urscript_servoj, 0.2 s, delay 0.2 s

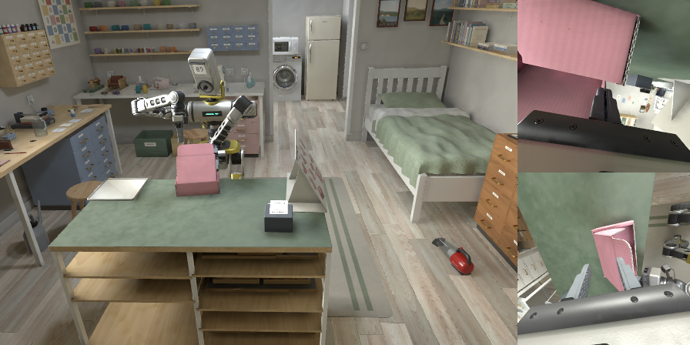R joints 111 31 -85 90 -84 97 -36, 495 -120 1092, 26 2 -97, -96 -9 -26, 46. L joints 113 -3 -137 120 -147 91 147, 475 41 917, 94 8 -33, -9 100 0, 2. Torso joints 359. Base. Camera 2218 257 1704, -91 0 -42, 2 100 -3
servoj([1.9379, 0.5463, -1.4798, 1.5749, -1.4697, 1.6961, -0.6205]) # right
rq_move(148) # right
servoj([1.9720, -0.0540, -2.3953, 2.0905, -2.5641, 1.5807, 2.5718]) # left
rq_move(250) # left
set_torso([0.359])
set_base([0.000, 0.000, 0.0000])

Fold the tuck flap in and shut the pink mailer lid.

servoj([1.9170, 0.4898, -1.5249, 1.5984, -1.4872, 1.6308, -0.5441]) # right
servoj([1.9749, -0.0527, -2.3942, 2.0937, -2.5656, 1.5831, 2.5753]) # left
rq_move(255) # left
set_torso([0.357])
set_base([0.000, 0.000, 0.0003])
